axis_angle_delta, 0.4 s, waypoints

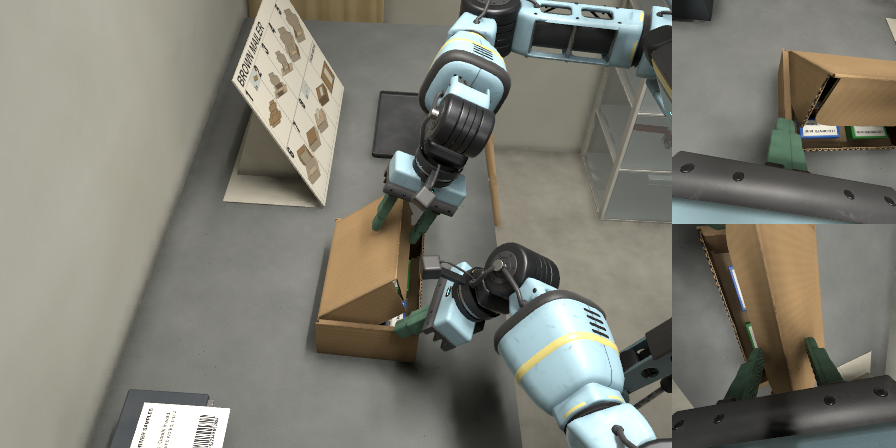R 543 -42 140, 36 -4 -93, 93 -7 36, 51. L 537 110 85, 63 -22 -74, -32 -95 1, 0. Base. Camera 638 798 901, 0 -74 -67, -100 0 1

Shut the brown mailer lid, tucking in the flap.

right position: -2.2 0.1 -4.0; rotation: 0.05 1.00 0.01 5.2; gripper: 5.0
left position: 0.0 -0.1 -0.4; rotation: 0.08 0.94 0.32 0.2; gripper: 0.0
base: 0.0 0.0 0.0
